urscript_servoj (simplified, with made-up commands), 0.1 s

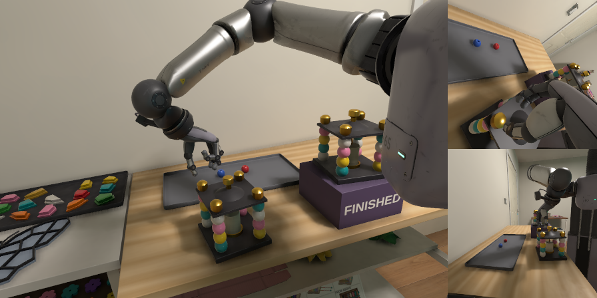R joints 115 35 49 98 110 100 1, 430 -196 991, 0 0 -100, -65 -76 0, 35, tips 13 16 104, 20 63 105, 6 63 105, -8 34 55. Torso joints 833. Base. Camera 255 316 1239, 22 -91 -36, -98 -20 -9
servoj([2.0134, 0.6164, 0.8542, 1.7191, 1.9176, 1.7444, 0.0259])
rq_move(145)
set_thumb([0.013, 0.016, 0.104])
set_index([0.020, 0.063, 0.105])
set_middle([0.006, 0.063, 0.105])
set_ring([-0.008, 0.034, 0.055])
set_torso([0.833])
set_base([0.000, 0.000, 0.0000])

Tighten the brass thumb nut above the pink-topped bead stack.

servoj([2.0018, 0.5932, 0.8569, 1.6928, 1.9134, 1.7407, 0.0091])
set_thumb([0.013, 0.015, 0.104])
set_index([0.019, 0.063, 0.105])
set_middle([0.005, 0.063, 0.105])
set_base([0.000, 0.000, 0.0002])
